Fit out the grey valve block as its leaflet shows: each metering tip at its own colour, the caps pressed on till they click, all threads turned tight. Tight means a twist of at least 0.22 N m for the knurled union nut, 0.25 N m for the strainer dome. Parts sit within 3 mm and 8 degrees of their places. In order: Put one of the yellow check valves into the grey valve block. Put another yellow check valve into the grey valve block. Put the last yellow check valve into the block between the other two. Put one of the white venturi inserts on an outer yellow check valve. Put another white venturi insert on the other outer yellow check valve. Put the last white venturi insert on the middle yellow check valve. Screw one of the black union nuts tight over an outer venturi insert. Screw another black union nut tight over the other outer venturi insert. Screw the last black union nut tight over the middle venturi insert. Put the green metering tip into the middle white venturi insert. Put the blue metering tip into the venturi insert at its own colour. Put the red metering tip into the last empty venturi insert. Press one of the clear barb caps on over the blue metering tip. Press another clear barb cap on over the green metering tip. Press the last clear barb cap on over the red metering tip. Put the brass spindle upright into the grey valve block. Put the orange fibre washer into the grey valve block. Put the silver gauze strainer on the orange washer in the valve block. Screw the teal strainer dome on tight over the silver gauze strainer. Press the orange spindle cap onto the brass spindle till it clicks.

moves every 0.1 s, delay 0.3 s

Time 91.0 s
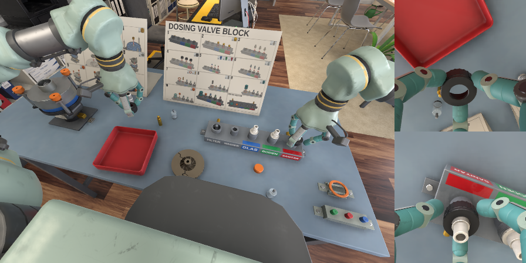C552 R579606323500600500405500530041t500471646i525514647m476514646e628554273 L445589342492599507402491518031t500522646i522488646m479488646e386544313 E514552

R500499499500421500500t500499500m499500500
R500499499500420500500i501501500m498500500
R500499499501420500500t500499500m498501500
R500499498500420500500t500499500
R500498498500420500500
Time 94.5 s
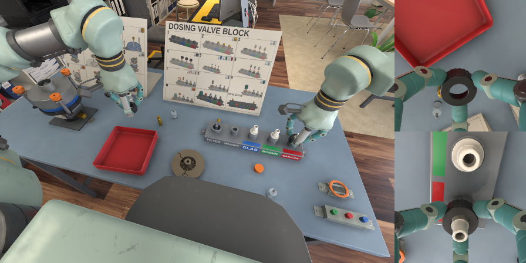C552 R579606324500600499568501573032t500476646i521511646m479512646e626533273 L445589342492599507402491518031t500522646i522488646m480488646e386544313 E514552

R500499499500574500500t500515494i479490489m519488490 Lt499485493i480510490m520512489
R500499499500574500500t500517492i476488487m521486488 Lt499485493
R500499499500575499500t500519491i474487485m524485486 Lt499486494i481510491
R500499499500575500500 Lt499485493
R500499499500575500500
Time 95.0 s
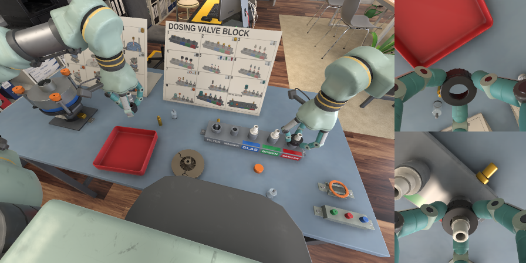C552 R579606324500600500599500485032t500476646i521511646m480513646e627537273 L445589342492599507402491518031t500522646i522488646m479488646e386544313 E514552

R500498499500574500500
R500498499500574500500
R500498499500574500500
R500499499500575500500
R500498499500573500500
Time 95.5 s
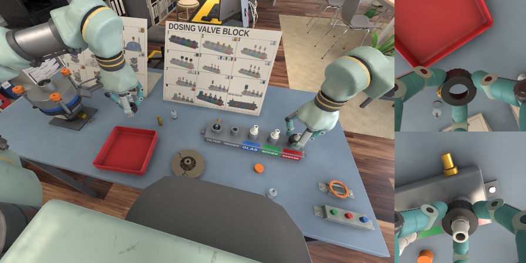C552 R579607324500600500541500409031t500476646i520511646m480513646e628542273 L445589342492599507402491518031t500522646i522488646m479488646e386544313 E514552

R500498499500564500500
R500498499500554500500
R500499499500545500500t500516493i477489488m521486488
R500499499500541500500t500512495i482491491m516488491
R500498499500539500500
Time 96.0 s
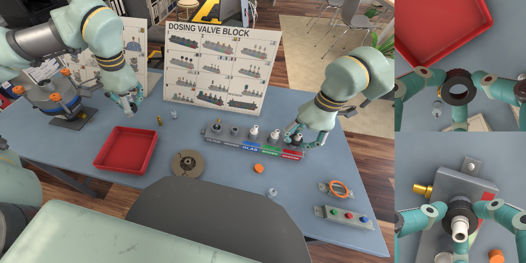C552 R579607324500600500448500415031t500476646i520511646m480513646e628547273 L445589342492599507402491518031t500522646i522488646m479488646e386544313 E514552

R500498499500539500500 Lt499485493i480509490m520513489
R500498499500539500500
R500499499500538500500t500514494i480491490m518488490e499504502
R501498499500538500500t500513495i482491491m517489491
R501498499500538500500
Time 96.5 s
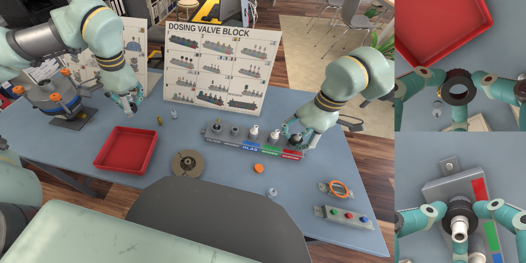C552 R579607324500600500410500457032t500476646i521511646m479512646e628551273 L445589342492599507402491518031t500522646i522488646m479488646e386544313 E514552

R500498499500539500500
R500498499500539500500t500514494i480490490m518488490
R500498499500539500500t500516493i478489488m521487488
R501498499500538500500t500513495i482491491m517489491
R501498499500538500500
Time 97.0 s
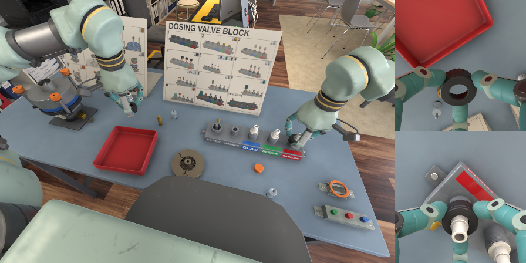C552 R579606324500600500400500507032t500476646i521512646m479512646e628553273 L445589342492599507402491518031t500522646i522487646m479488646e386544313 E514552

R501498499500539500500
R500498499500539500500t500515493i479490489m519487489
R500498499500537500500t500517492i476488487m522486487
R500498499500527500500t500519491i473487485m524485485
Ri473488485
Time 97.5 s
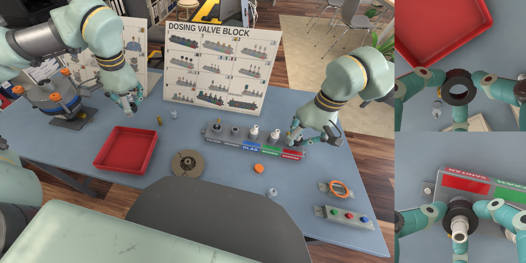C552 R579606324500600500417500556032t500476646i521511646m479512646e628556273 L445589342492599507402491518031t500522646i522487646m479488646e386544313 E514552

Rm522484486
Ri472490484
hold
hold
hold
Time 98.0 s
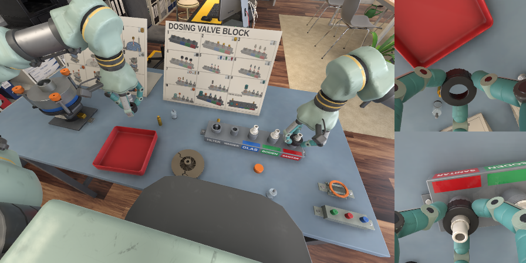C552 R579607324500600500440500580031t500476646i522510646m481513645e627558274 L445589342492599507402491518031t500522646i522487646m479488646e386544313 E514552

hold
R499497498i471491485m521482486
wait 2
R500497498500499500500t500514493i479491489m517487490
R500497498500495500500t500505498i492497497m506495497
R500497498500485500500t500499500i501500500m500501500
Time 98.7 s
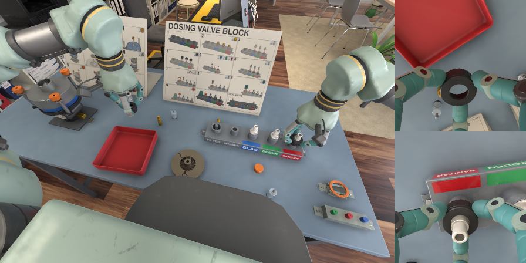C552 R579607324500600500440500580031t500476646i521511646m480512645e627558274 L445589342492599507402491518031t500522646i522487646m479488646e385544313 E514552

R500497498500472500500t500498500i502501500m499501500
R500498498500455500500t500497500i503501500m498501500
R500499499500441500500t500497500i503501500m499501500
R500499499500432500500
R500499499500428500500m499501499
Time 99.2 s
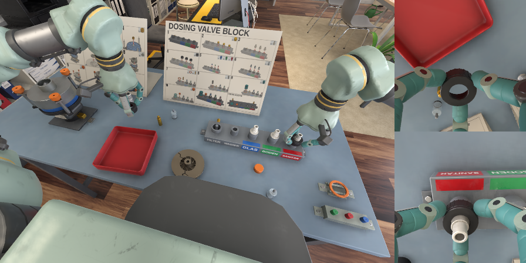C552 R579606323500600500427500568036t500474646i523512647m477514646e627557273 L445589342492599507402491518031t500522646i522487646m479488646e386544313 E514552

R500499499500426500500i501501500
R500499499500426500500t500499500i501502500m498500500
R500499499500425501500m498500501
R500499499500429501500t500498501
R501499499500448500500i500501500
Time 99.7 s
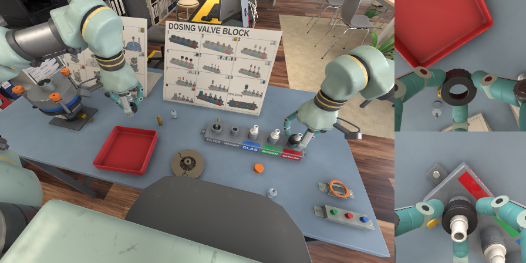C552 R579606323500600500401500484041t500472646i526513647m476515645e628551273 L445589342492599507402491518031t500522646i522487646m479488646e386544313 E514552

R501499498500469500500
hold
Lt499485493i480510490m520512490
R500498499
hold
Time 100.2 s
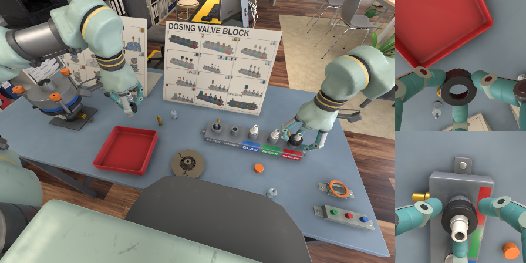C552 R579606323500600499438500421045t500469647i526515647m474515646e628547273 L445589342492599507402491518031t500522646i522487646m479488646e386544313 E514552

R500498499501501500500t500505500i496498500m503498500
R500498500501502500500t500506500m504498500
R501499500501504500500t500506500i496497500m504498500
R501499500500506500500t500501500i496497500m504498500 Lt499486493i481510490
R501499499500510500500t500502499i499499500m501500500
